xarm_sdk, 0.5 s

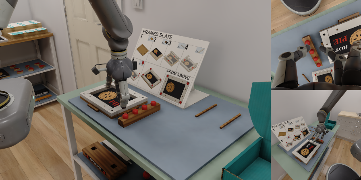R 462 197 104, -1 4 -100, -1 100 4, 29, tips 0 -30 175, 30 120 161, 0 22 177, -30 125 157. Base. Camera 298 -665 563, 22 87 -43, 96 -27 -4
arm.set_servo_cartesian([462.1, 197.0, 104.2, 177.9, -0.3, -179.3])
arm.set_gripper_position(160)
arm.move_thumb(0.0, -30.4, 174.8)
arm.move_index(30.3, 120.2, 161.0)
arm.move_middle(0.0, 21.6, 176.6)
arm.move_ring(-30.3, 124.5, 157.2)
base.move(0.0, 0.0, 0.0)

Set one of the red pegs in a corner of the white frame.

arm.set_servo_cartesian([464.3, 176.9, 103.1, 177.8, -0.3, -167.4])
arm.set_gripper_position(181)
arm.move_thumb(0.0, -28.5, 175.7)
arm.move_index(30.3, 124.7, 157.0)
arm.move_middle(0.0, 26.9, 178.0)
arm.move_ring(-30.3, 125.5, 156.0)
base.move(0.1, 0.0, 0.0)
